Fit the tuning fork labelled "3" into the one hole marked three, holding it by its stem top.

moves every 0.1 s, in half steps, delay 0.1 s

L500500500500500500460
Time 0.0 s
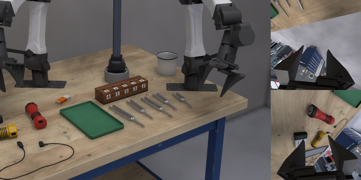C525 R397662587519584449588463471075 L561663580472584454592537510075

L486500505500496497460
L465500514501490492460
L442498527502484486500
L424498536502478483460
L418508541504474482500
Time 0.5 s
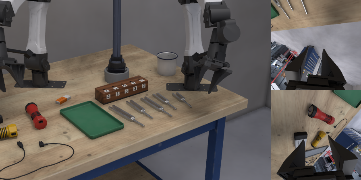C525 R397662587519584449588463471075 L553663584480586453593531517036

L414522546507470479500
L422534546510470477500
L426544542509470475500
L438552538508470474500
L449560535508468474500
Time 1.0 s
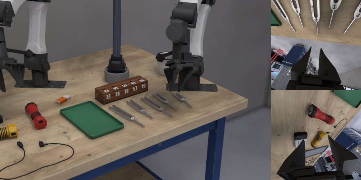C525 R397662587519584449588463471075 L533669593506589455591514540029

L465558530507472477500
L480554523507476479500
L491544512503484485500
L495532504501490492500
L498520501
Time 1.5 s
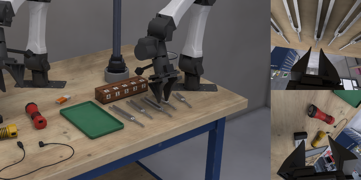C525 R397662587519584449588463471075 L526680597527588462582500557029

hold
hold
L503508500
L509520495500496497500
L515532493499492496500
L517538492501490494500
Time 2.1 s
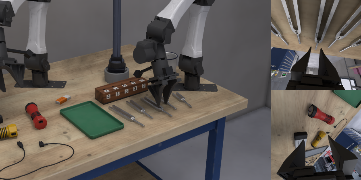C525 R397662587519584449588463471075 L525682597528588462581500559029

L515534493499492496500
L509526495
L507520499
hold
L504512499500498497472
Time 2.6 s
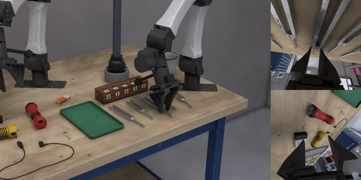C525 R397662587519584449588463471075 L527689596531588463579498562028

hold
L507512499
hold
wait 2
L500484500505498504500
L493456501510498510500
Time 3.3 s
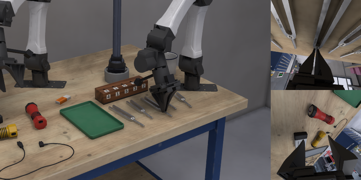C525 R397662587519584449588463471075 L527688596531588463578499562006

L485436507518498519500
L479432512524498527500
L476440521529498531500
L472448529532498528500
L468452537532498528500
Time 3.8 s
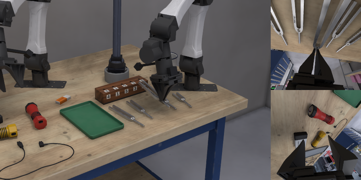C525 R397662587519584449588463471075 L525678599519596480577498563006

L467456539532496528500
L464460541532496528500
L460462544532496528500
L457464549532498528500
L455468550534498527500
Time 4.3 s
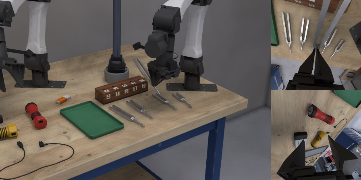C525 R397662587519584449588463471075 L517668610497600508576497565006

L455476556535496526500
L454482558535496526500
L456486557535496526500
L457488556536496527500
L458488550535496529500
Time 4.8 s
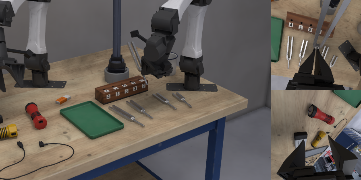C525 R397662587519584449588463471075 L507663622476591534576495565006

L459490545533498530500
L462492539533498530500
L467496539532496528500
L471500535534496527500
L475502530534496527500
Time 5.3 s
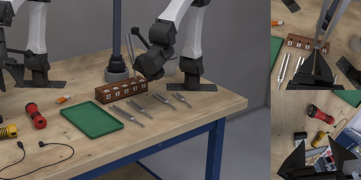C525 R397662587519584449588463471075 L499661633457572555575495566006

L481504515530494525500
L486502508524494522500
L490504503518496516500
L494504499513496510500
hold
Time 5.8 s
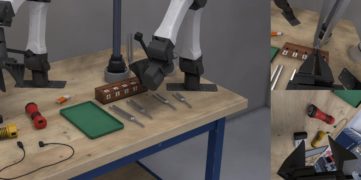C525 R397662587519584449588463471075 L495662637445550567575493566006

L497500500
hold
hold
hold
L501508502504500499500
L505520506506502498500
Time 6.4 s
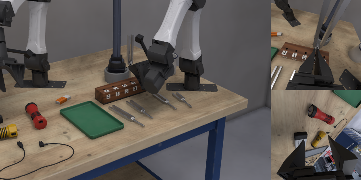C525 R397662587519584449588463471075 L495663637444548568574493566006

L506522508506504498500
L506516505503502498500
L504512502
L501514502502500499500
L500516503503500498500
